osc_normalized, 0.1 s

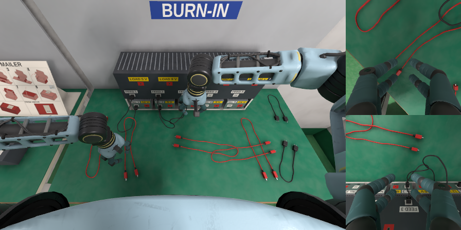R 453 -77 196, 13 0 -99, 0 100 0, 30, tips 18 -23 131, 19 23 131, -19 23 131, -19 -23 131. L 287 219 111, -1 1 -100, 85 -53 -2, 22, tips 19 19 131, 19 -19 131, -19 -19 131, -19 20 131. Base. Head 0 57. Camera 124 2 651, 55 0 -84, 0 -100 0

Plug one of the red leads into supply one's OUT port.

[-0.036, -0.153, 0.087, 0.012, 0.008, -0.062, 0.48, 0.000, 0.000, 0.000, 0.000, 0.000, 0.000, 0.000, 0.000, 0.000, 0.000, 0.000, 0.000, -0.036, -0.049, -0.058, -0.004, -0.011, -0.155, 0.61, 0.000, 0.000, 0.000, 0.000, 0.000, 0.000, 0.000, 0.000, 0.000, 0.000, 0.000, 0.000, 0.000, 0.000, 0.000, 0.000, 0.000]
